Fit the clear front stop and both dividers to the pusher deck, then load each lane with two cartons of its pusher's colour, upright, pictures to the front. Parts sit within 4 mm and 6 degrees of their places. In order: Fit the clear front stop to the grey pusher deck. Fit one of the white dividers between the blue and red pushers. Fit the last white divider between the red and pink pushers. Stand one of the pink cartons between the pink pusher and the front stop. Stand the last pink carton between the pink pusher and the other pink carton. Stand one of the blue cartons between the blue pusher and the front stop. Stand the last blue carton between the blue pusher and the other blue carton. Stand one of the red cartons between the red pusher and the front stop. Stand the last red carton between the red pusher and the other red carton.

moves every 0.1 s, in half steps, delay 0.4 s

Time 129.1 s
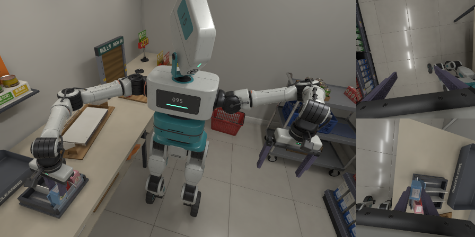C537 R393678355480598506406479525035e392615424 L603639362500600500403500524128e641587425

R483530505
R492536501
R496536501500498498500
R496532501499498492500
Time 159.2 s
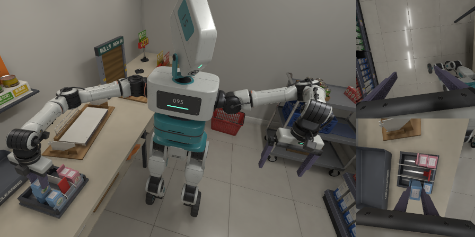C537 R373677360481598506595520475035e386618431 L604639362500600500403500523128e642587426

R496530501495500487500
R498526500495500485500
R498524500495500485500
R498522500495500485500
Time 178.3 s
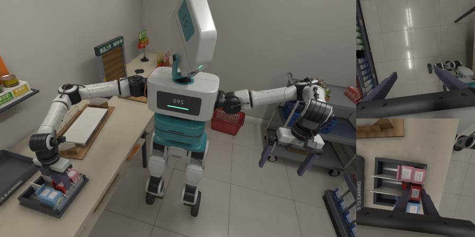C537 R387694371500600501597500474035e380621446 L605639363500600500403500522128e642587427

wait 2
R498500500
R498490500
R498478500
R500466500
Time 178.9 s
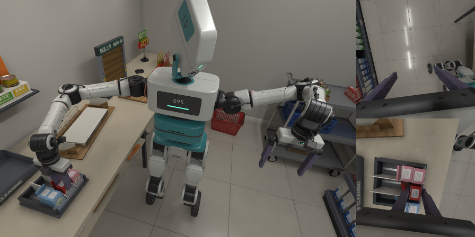C537 R387694371500600500597500474042e380621446 L605639363500600500403500522128e642587427

R504462499
R517468495
R525472493
R517458503
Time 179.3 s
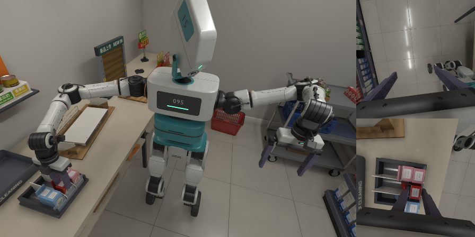C537 R387691371500600500597500474042e380621446 L605639363500600500403500522128e642587427

R497442519500500500503
R473458550500502500500
R456488579502504500506
R450502593502506500500
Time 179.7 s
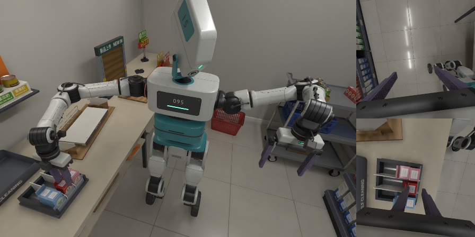C537 R391685371500600500597500474042e380619445 L605639363500600500403500522128e642587427

R450502595500506500508
R454502594500504500500
R459502597500504500500
R464502600502506500500
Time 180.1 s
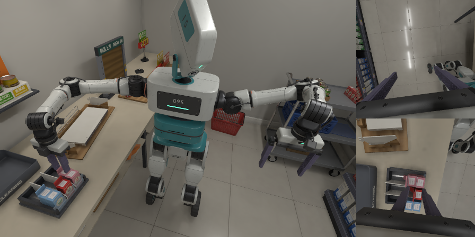C537 R384678383500600501596500472048e378617455 L605639363500600500403500522128e642587427

R468502602502506500500
R472502601
R476500602500504500500
R481500603500506498500
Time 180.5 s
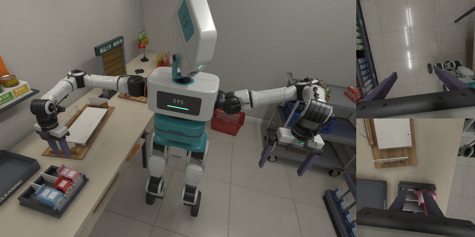C537 R374678404499600500595500468050e377617477 L605639363500600500403500522128e642587427

R483502605502506498500e543500588
R483502605502504500500e548506583
R486502602502504500500e553504580
R489502596502504500500e554500569
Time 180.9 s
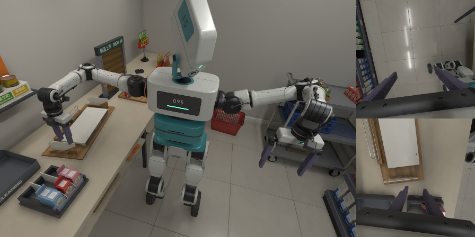C537 R368678430500600499593500464050e385615503 L605639363500600500403500522128e642587427

R491502585502504500500e549500556
R493500560e536502538
R494500536
R497500517
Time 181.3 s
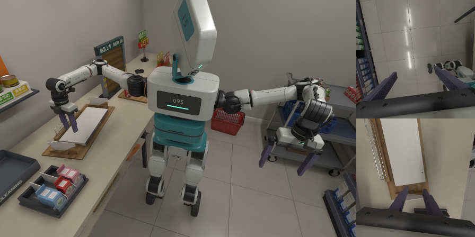C537 R365679450500600499592500462050e393616517 L605639363500600500403500522128e642587427

R499500506500502500500
R500500500
hold
B499500499
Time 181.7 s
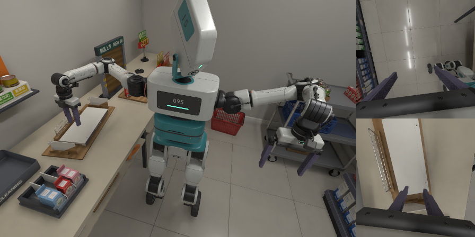C537 R364679461500600500592500460050e402616526 L605639363500600500403500522128e642587427

B495500493
B486500481
B475501466
R501500506 L498498502 B466501453
R501498506 B459502443
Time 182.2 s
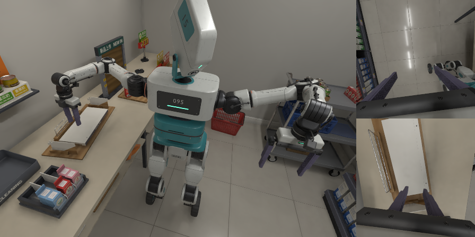C537 R364679462500600500592500460050e402616527 L605639363500600500403500522128e642587427

B453503435
R500500502 L500500500 B448503430
B446503427
R500500502 B447504426
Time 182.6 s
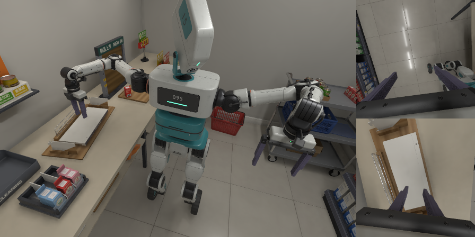C537 R367679485500600500587500451050e411616546 L597639364500600500405500531128e640587424

B449504429
B453503435
B459502443
B467502453
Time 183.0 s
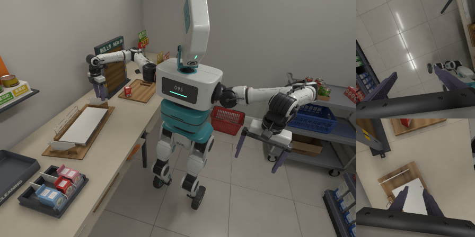C537 R384679544500600500573500432050e445616597 L578639372500600500415500553128e634587419

R499500496 L500502498 B475501465
B485501479
R497500496 B494500492
L500500498
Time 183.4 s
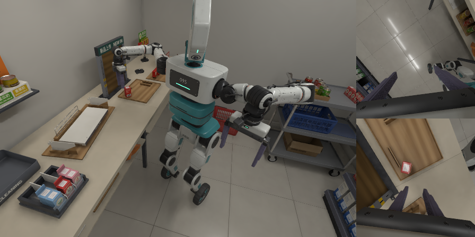C537 R405679583500600499561500420050e469616621 L567639379500600500426500567128e630587417

R497500496
R500500500
L502500502
hold
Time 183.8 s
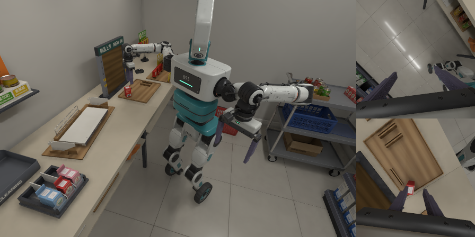C537 R415679597500600499555500416050e483616631 L563639383500600500431500572128e628587416

hold
R498502500
R492508503
R487516506
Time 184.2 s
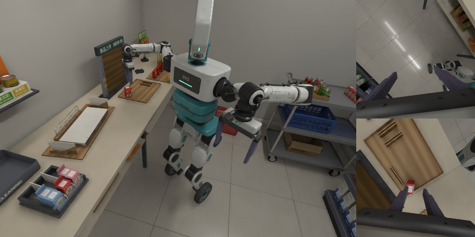C537 R415679597500600500555500416050e482616630 L563639383500600500430500572128e628587416

R477526508
R471536509
R477540510
R487540506
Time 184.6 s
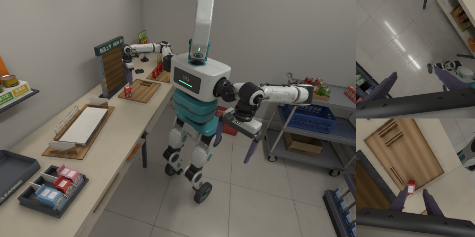C537 R414680597500600500555500416050e481616630 L563639383500600500431500572128e628587416

R494538503e494508501
R498536500
R498530500
R500522500
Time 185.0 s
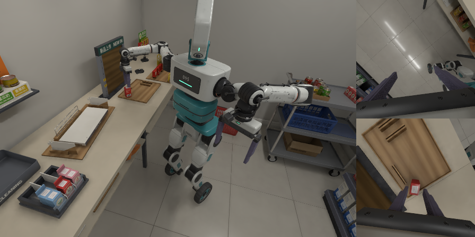C537 R409688599500600500555499416050e477616630 L563639383500600500431500572128e628587416

R500512500
hold
hold
R500500500500500500497
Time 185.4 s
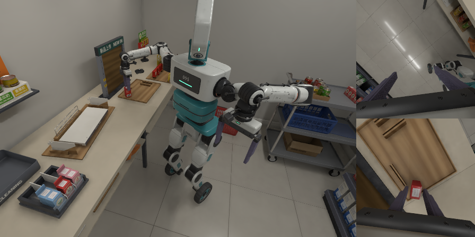C537 R408695599500600500555500416050e476617629 L563639383500600500431500572128e628587416

hold
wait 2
R500500498500500500497
hold
R500500500500500500497
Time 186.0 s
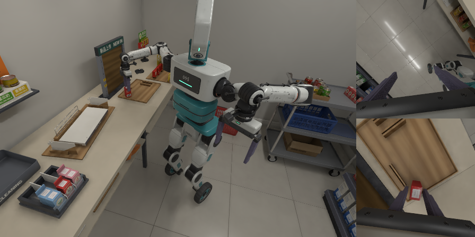C537 R408696599500600500555500416047e476617629 L563639383500600500431500572128e628587416

hold
R500500500500500500497
hold
R500500500500500500497
